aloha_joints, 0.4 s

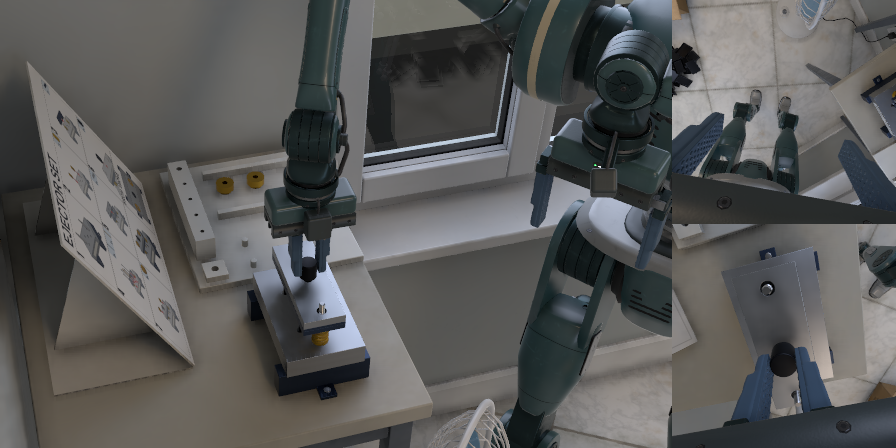R joints -31 129 -2 113 -65 44 -25, 377 -394 156, 1 1 -100, -75 66 0, 22. L joints 117 9 -88 88 -63 97 -98, 384 -34 390, 0 0 -100, 0 -100 0, 110. Torso joints 485. Base. Camera 1318 185 1171, -66 -38 -65, -53 85 4
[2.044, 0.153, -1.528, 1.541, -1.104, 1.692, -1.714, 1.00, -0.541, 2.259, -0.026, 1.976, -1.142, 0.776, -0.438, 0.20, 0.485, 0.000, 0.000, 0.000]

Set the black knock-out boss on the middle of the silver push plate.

[2.044, 0.152, -1.528, 1.540, -1.104, 1.692, -1.715, 1.00, -0.559, 2.257, -0.027, 1.974, -1.155, 0.757, -0.432, 0.00, 0.485, 0.000, 0.000, 0.000]
